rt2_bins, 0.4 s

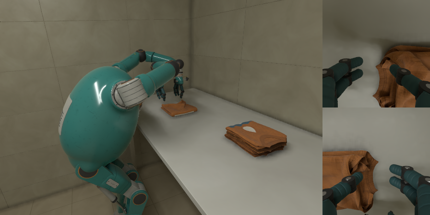R 425 243 75, 16 3 -99, 0 100 3, 45, tips 0 -31 145, 12 30 147, -12 30 146. L 566 242 73, 0 4 -100, -1 -100 -4, 45, tips 0 32 146, 12 -30 147, -12 -30 146. Base. Camera -102 -993 490, 36 87 -34, 91 -40 -5

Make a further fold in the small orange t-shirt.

0 128 115 130 126 131 128 164 128 128 128 128 128 128 128 128 128 128 115 129 125 129 128 163 128 128 128 128 128 128 128 128 128 128 128 128
